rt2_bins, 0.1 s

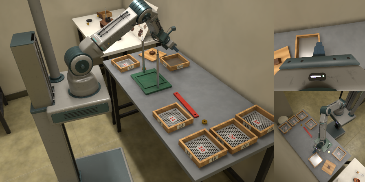R 712 323 164, 67 8 -73, 11 -99 0, 0. Base. Camera 57 -1076 950, 20 78 -59, 96 -28 -5

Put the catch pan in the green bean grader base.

0 129 129 117 128 128 127 255 128 128 128
